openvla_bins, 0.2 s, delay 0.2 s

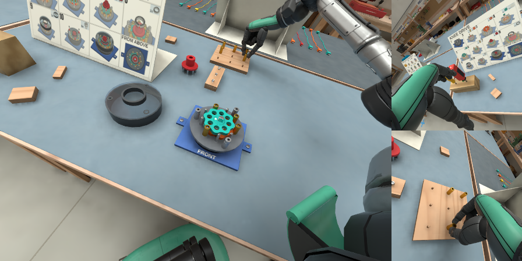R 199 -303 557, -16 57 80, -72 -62 30, 0, tips 15 35 124, 16 56 126, 7 44 68, -10 40 61, -21 39 54. L -381 -172 11, -18 42 89, 4 91 -42, 96, tips 15 12 123, 21 -106 124, 4 -106 125, -13 -107 122, -28 -104 102. Base. Head -26 35. Camera 1085, 16 -57 -80

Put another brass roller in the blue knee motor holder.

123 136 102 132 115 108 0 128 128 128 128 128 128 128 128 128 128 129 127 128 129 127 128 128 128 128 128 128 255 128 128 128 128 128 128 128 128 128 128 128 128 128 128 128 128 128 128 128 128
